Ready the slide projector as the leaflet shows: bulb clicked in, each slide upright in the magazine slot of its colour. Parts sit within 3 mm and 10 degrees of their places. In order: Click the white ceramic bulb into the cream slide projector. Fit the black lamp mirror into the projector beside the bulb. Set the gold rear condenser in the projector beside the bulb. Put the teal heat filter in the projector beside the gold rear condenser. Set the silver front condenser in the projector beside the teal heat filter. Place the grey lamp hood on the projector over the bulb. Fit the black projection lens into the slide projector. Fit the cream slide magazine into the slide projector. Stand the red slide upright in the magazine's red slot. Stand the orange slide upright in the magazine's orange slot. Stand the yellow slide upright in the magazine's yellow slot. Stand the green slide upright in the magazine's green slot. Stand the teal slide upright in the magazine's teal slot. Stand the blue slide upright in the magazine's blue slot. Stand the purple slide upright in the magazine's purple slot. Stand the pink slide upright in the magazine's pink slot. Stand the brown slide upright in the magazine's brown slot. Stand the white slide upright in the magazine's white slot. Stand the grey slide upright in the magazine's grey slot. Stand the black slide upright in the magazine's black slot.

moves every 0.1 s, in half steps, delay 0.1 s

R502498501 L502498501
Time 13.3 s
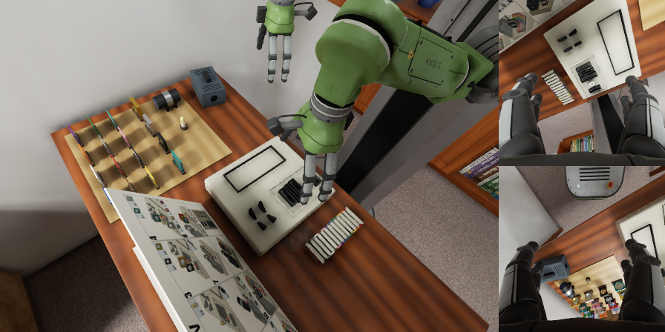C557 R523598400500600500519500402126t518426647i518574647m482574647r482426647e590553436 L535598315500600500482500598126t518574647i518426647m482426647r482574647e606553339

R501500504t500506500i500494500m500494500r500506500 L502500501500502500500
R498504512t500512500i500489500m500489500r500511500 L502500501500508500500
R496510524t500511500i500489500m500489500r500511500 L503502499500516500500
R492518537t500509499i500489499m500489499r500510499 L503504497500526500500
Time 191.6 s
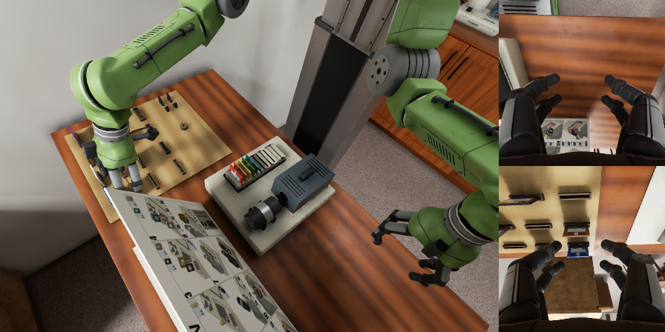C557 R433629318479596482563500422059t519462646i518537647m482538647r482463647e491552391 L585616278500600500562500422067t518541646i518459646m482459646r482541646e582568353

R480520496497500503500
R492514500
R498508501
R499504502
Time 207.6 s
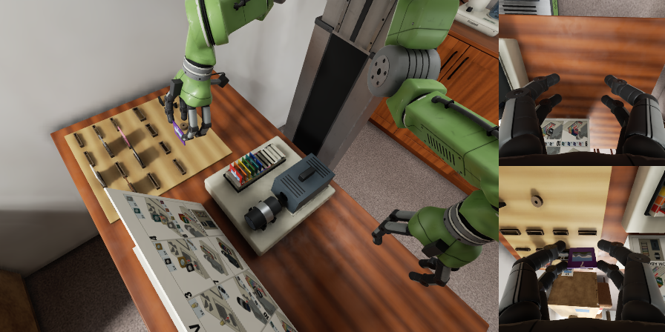C557 R472615351472595487563507422047t519469647i518531647m482532646r482468646e520561430 L585616278500600501562500422067t518541646i518459646m482459646r482541646e582568353

R613490483502498499500r500503500
R613492483502498499500m500496500
R611494483502500501500
R611494483
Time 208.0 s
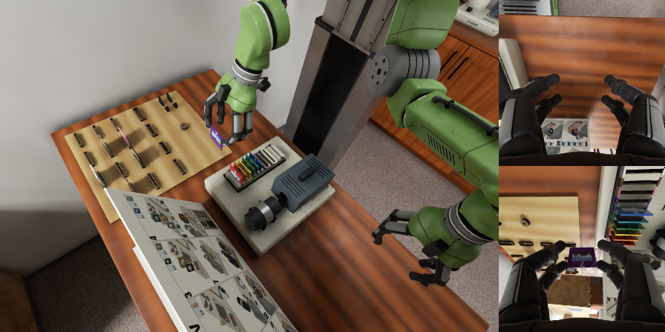C557 R496613347471595488563509423047t519469647i518531647m482532647r482468647e520559432 L585616278500600500562500422067t518541646i518459646m482459646r482541646e582568353

R609496482502500499500
R598504485
R577514487502500499500
R550526494m500497499
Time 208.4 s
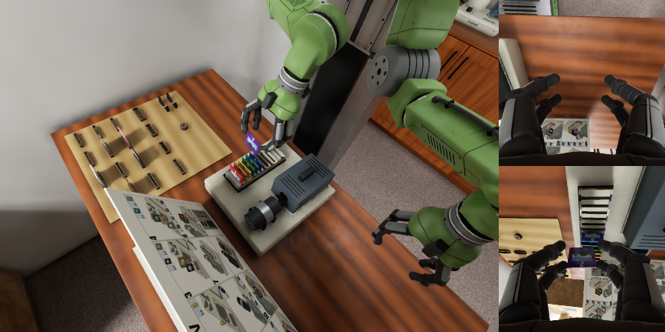C557 R518613344470595489563511423047t519469647i518531647m482531647r482468647e521557427 L586616278500600500562500422067t518541646i518459646m482459646r482541646e582568353

R521536498r500504500
R504536501
R499528502
R499516502r500504499
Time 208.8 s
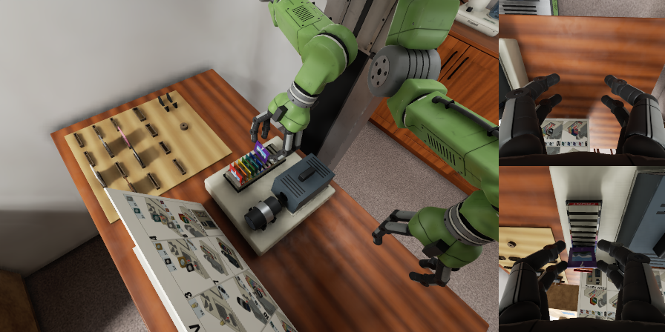C557 R522620343470595490562512423047t519469647i518531647m482531647r482468647e522558424 L586616278500600500562500422067t518541646i518459646m482459646r482541646e582568353

R501508502
R501502502m500496499
Rr500504499
hold
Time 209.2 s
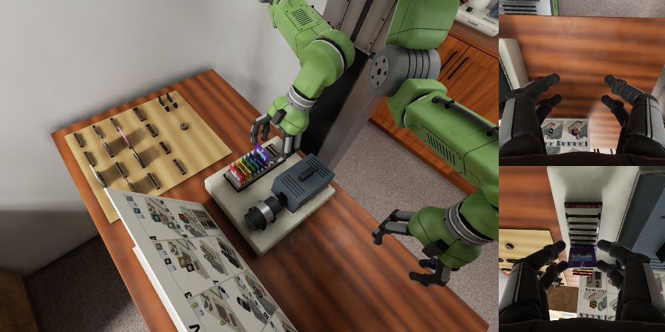C557 R522621343470595490563511423047t519469647i518531647m482532646r482469647e522559424 L586616278500600500562500422067t518541646i518459646m482459646r482541646e582568353

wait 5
R499500502
hold
Rm500496500
hold
hold
R496506501
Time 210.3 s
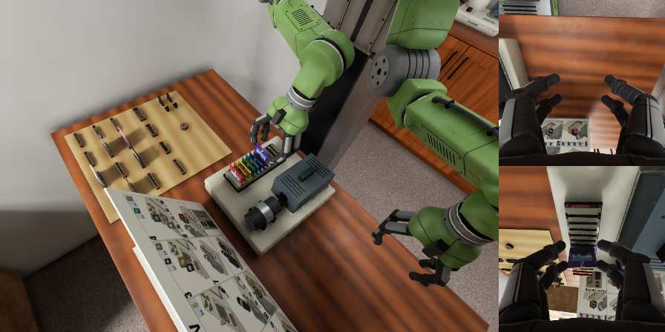C557 R522622343470595490563511423047t519469647i518531647m482532647r482469647e522559424 L586616278500600500562500422067t518541646i518459646m482459646r482541646e582568353

R492512500501500498500m500495499
R494512500
R500510500
R502508499
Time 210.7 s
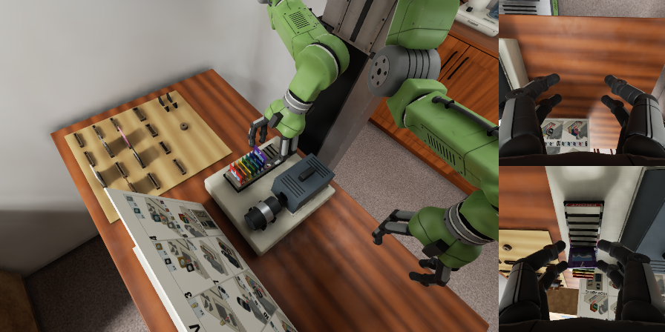C557 R521624342471595490563511423047t519469647i518531647m482531647r482469647e522559424 L585616278500600500562500422067t518541646i518459646m482459646r482541646e582568353

R505504497
R502504501499500498500
R499508504495500494500
R496512507492500493500
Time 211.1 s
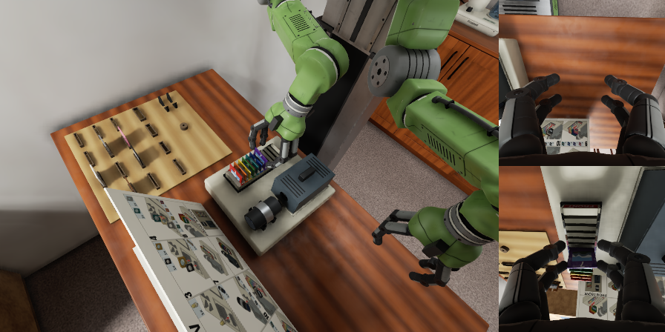C557 R522625342472596489563510423047t519469647i518531647m482531647r482469647e522560423 L586616278500600501562501422067t518541646i518459646m482459646r482541646e582568353

R495514509492500493500
R496514507492500493500
R496512507491500495500
R499508504
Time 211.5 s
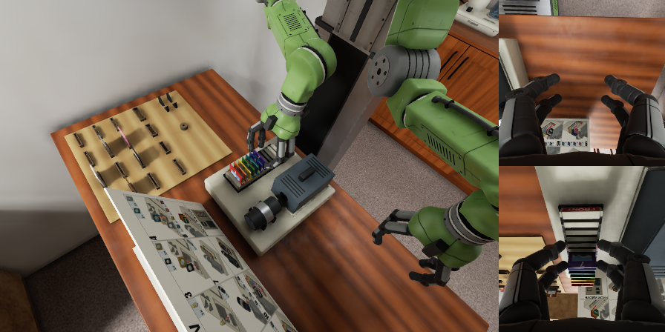C557 R521628343477596484563502422047t519469647i518531647m482531647r482468647e521561428 L585616278500600500562500422067t518541646i518459646m482459646r482541646e582568353

hold
hold
R499500502
hold
hold
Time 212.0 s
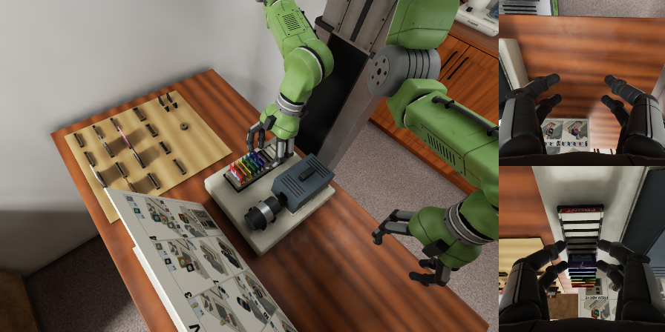C557 R521629343477596482563500422047t519469647i518531647m482531647r482468647e520561429 L586616278500600500562500422067t518541646i518459646m482459646r482541646e582568353

R499498502t500495500i500505500m500502500r500498500
R499496502t500494500i500506500m500503500r500497500
R499492502m500504500r500496500
R499484502m500504500r500496500
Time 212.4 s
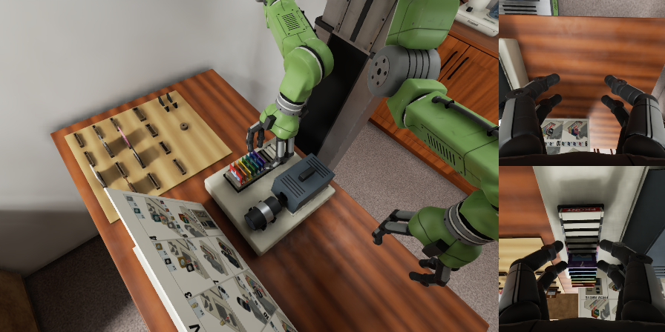C557 R521629343477596482563500422055t519464647i518535647m482533647r482467646e520561429 L586616278500600500562500422067t518541646i518459646m482459646r482541646e582568353

R499468502m500504500
R495454503501500498500
R477458508
R452472513503500497500r500499500
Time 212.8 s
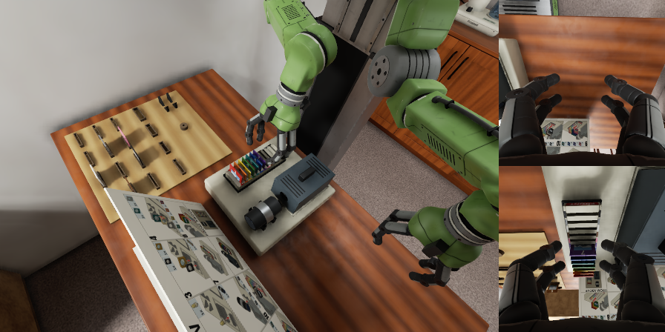C557 R519621343478596482563500422058t519463647i518537647m482537647r482464646e520559431 L586616278500600501562501422067t518541646i518459646m482459646r482541646e582568353

R428486519506500495500
R410494522504500495500
R401502525504500495500
R397506526506500495500
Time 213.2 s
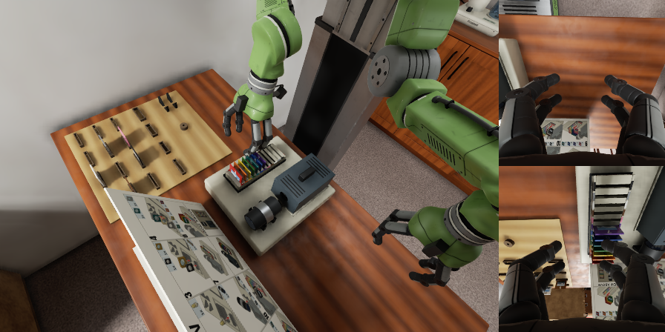C557 R503619347482597485563499423058t519463647i518537647m482537647r482463646e520559433 L585616278500600500562501422067t518541646i518459646m482459646r482541646e582568353

R395508525506500495500
R393508525506500495500
R394510527506502495500
R393510525506502495500
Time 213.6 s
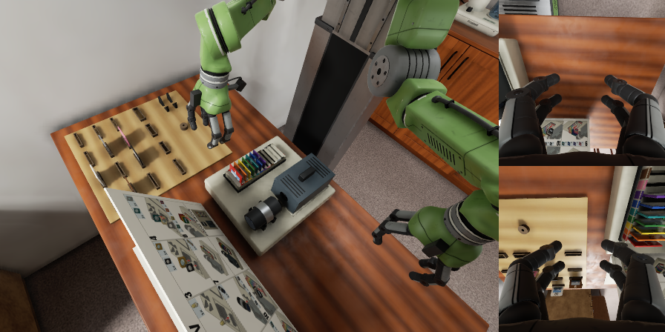C557 R481621352488599489564499423058t519463647i518537647m482537647r482463646e520559431 L585616278500600500562500422067t518541646i518459646m482459646r482541646e582568353

R393512525506500495500
R394510527507500496500
R394510527507500496500
R395512525506500495500
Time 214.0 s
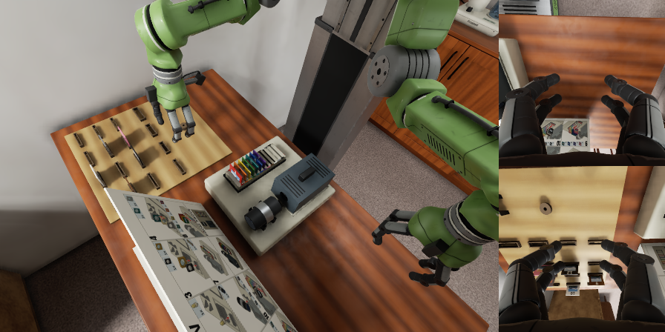C557 R458623358493600493563499423058t519463647i518537647m482537647r482463646e513560423 L585616278500600500562500422067t518541646i518459646m482459646r482541646e582568353

R395514525506500495500
R397514524506500495500
R406514521505500497500
R422514519505500497500
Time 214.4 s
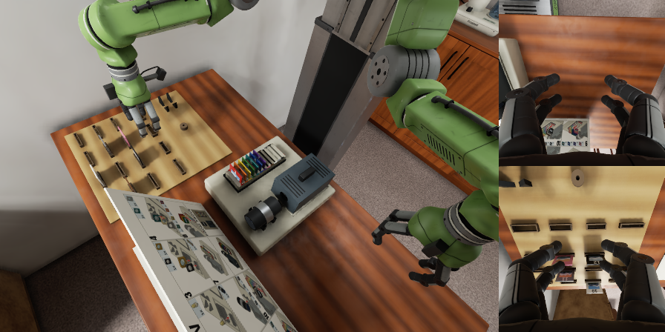C557 R435627363498600497563499423058t519463647i518537647m482537647r482463646e499558414 L585616278500600500562500422067t518541646i518459646m482459646r482541646e582568353

R441514516
R459514511502500501500
R477514506502500501500
R489512503
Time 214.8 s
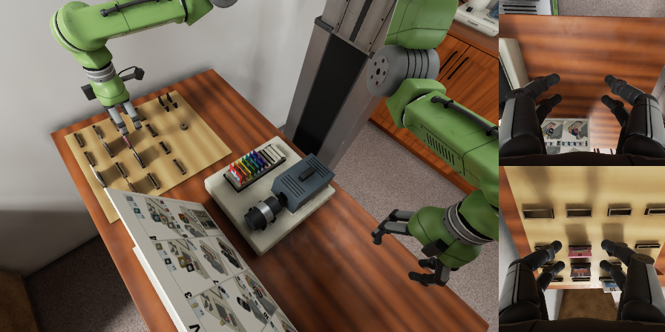C557 R423630366500600499564499423058t519463647i518537647m482537647r482463646e488555409 L585616278500600500562500422067t518541646i518459646m482459646r482541646e582568353

R496508501
hold
hold
hold
hold
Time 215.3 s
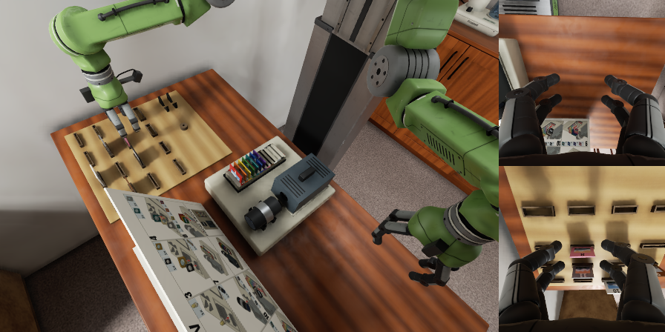C557 R422632366500600500564500423058t519463647i518537647m482537647r482463646e486555409 L585616278500600500562500422067t518541646i518459646m482459646r482541646e582568353

hold
R503506503
R503514503500502500500
R503524503
R502528501
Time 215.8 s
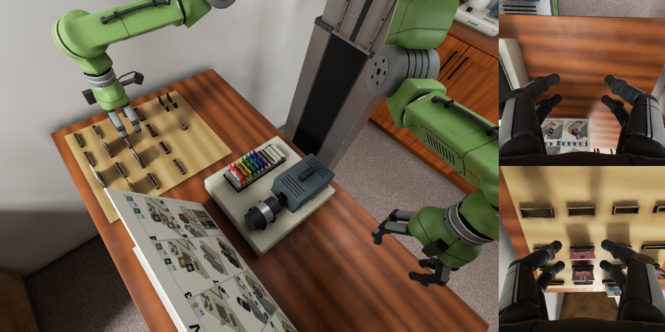C557 R423634367500600500563500422058t519463647i518537647m482537647r482463646e486556409 L585616278500600500562500422067t518541646i518459646m482459646r482541646e582568353

R502524501500500500500
R502516501
R501508502
hold
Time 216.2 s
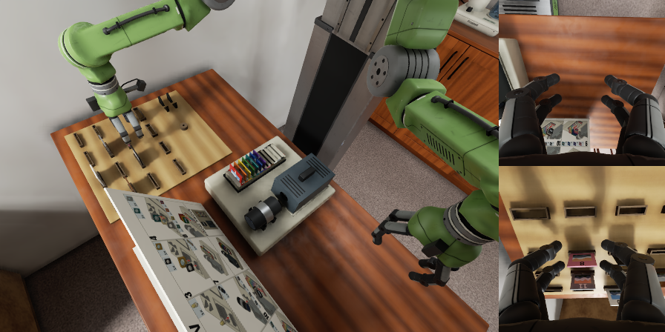C557 R423639366500600500563500422058t519463647i518537647m482537647r482463646e485556408 L585616278500600500562500422067t518541646i518459646m482459646r482541646e582568353

R501500502
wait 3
Rt500505500i500495500m500495500r500505500
hold
Rt500505500i500495500m500495500r500505500
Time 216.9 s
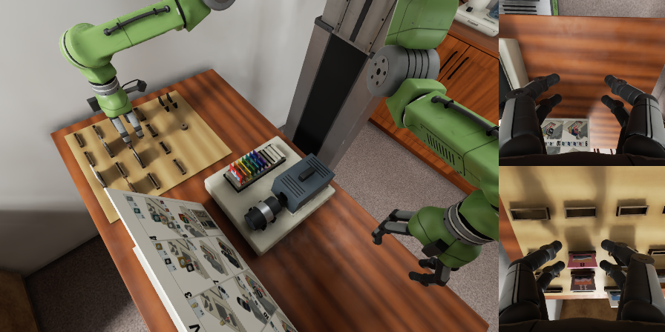C557 R423639367500600500563500422057t519464647i518537647m482537647r482464646e485556408 L585616278500600500562500422067t518541646i518459646m482459646r482541646e582568353

Ri500496499m500496499r500504499
Rt500506498i500491498m500491498r500509498
Rt500501500i500499500m500499500r500501500
R502494501m500499501
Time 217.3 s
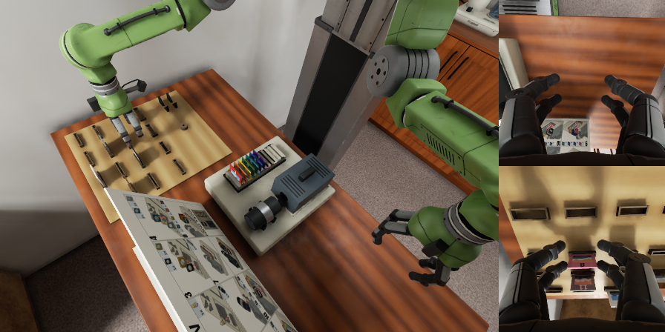C557 R423639367500600500563500422045t519469646i518530646m482532646r482469646e485556408 L585616278500600500562500422067t518541646i518459646m482459646r482541646e582568353

R502486501r500500501
R504472501
R510458501
R528454496r500502500e525506507 Le500498500
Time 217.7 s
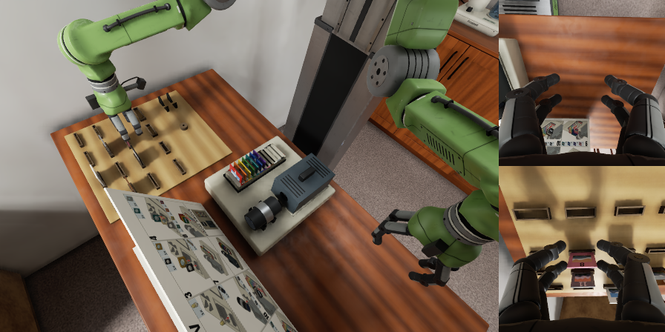C557 R423636367500600500563500422045t519469647i518530647m482532647r482467647e486556408 L585616278500600500562500422067t518541646i518459646m482459646r482541646e582568353

R555458489502500501500
R582464484
R599468481502500501500m500498499r500502500
R606472479504500501500r500503500
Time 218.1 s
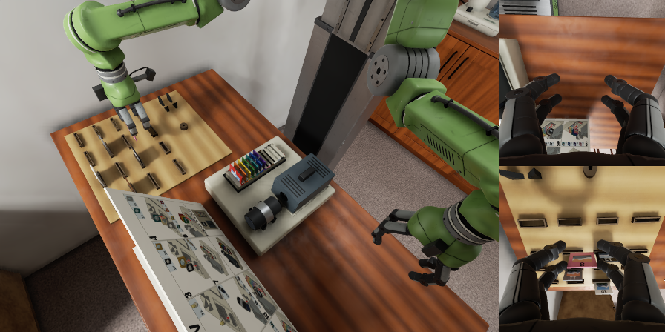C557 R434627364499600500563501422046t519469647i518531647m482532647r482468647e495558412 L585616278500600501563500422067t518541646i518459646m482459646r482541646e582568353

R609476478
R609476478502500499500r500503499
R609478478504500499500
R609478478m500497500
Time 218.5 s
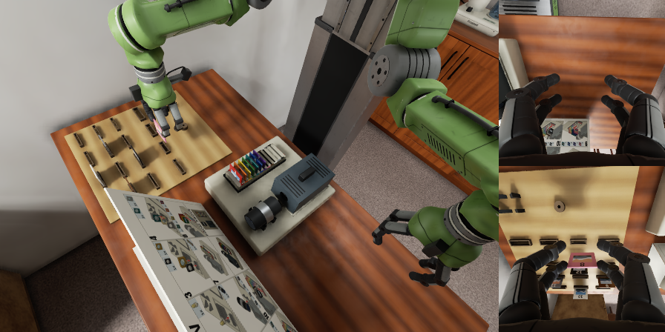C557 R457621359497600502563504422046t519469647i518531647m482532647r482468647e508558417 L586616278500600501562500422067t518541646i518459646m482459646r482541646e582568353

R611478478502500501500
R612480479502500501500
R611480478504500499500
R609480478e514494502 Le500498500
